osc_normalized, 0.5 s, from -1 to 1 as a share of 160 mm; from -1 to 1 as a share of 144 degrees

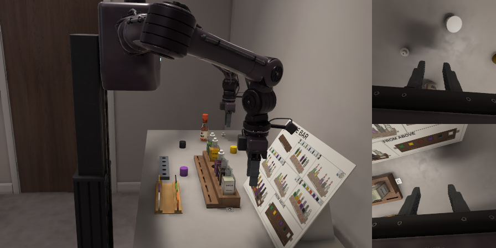R 386 -376 1057, 0 0 -100, -15 -99 0, 50. L 495 470 963, 0 -1 -100, 0 -100 1, 32. Base. Camera 137 -1172 1432, 8 96 -27, 100 -8 3

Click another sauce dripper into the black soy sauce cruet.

[0.000, 0.003, 0.001, 0.000, 0.000, 0.000, 0.09, -0.029, 0.452, -0.136, 0.000, 0.000, 0.000, 0.41, 0.000, 0.000, 0.000]
